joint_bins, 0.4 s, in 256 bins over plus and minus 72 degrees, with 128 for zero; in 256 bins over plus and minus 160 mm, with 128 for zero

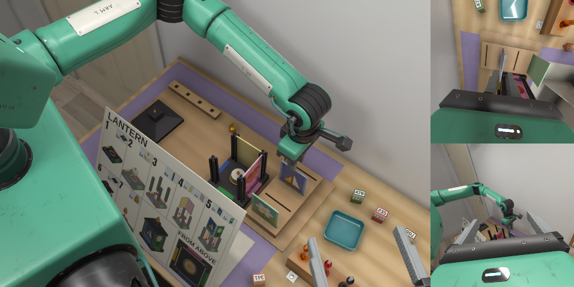R joints -4 43 43 133 -59 72 -30, 394 -330 472, 47 88 -7, 88 -47 1, 110. L joints 90 8 -105 88 -90 75 4, 555 -68 166, 0 -1 -100, -97 -24 0, 21. Torso joints 698. Camera 145 -396 1035, 28 47 -84, 82 -57 -5

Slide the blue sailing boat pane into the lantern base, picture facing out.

128 128 128 128 128 128 128 255 122 126 124 123 123 123 127 49 128
